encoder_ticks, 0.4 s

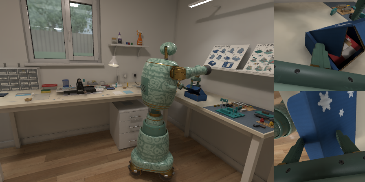R joints 104 1 -97 68 138 -108 9, 503 29 139, -12 -1 -99, 99 2 -12, 78. L joints 98 54 -128 119 -22 -35 124, 527 144 78, 72 -58 -39, -63 -78 0, 0. Torso joints 302. Base. Camera -712 -1257 501, 36 90 -26, 93 -36 4
3230,2062,939,2821,3618,825,2151,78,3167,2661,595,3403,1798,1649,3464,0,302,0,0,2048

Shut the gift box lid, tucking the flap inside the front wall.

3249,2115,896,3057,3308,980,2288,68,3168,2651,588,3395,1811,1653,3460,2,301,0,0,2048
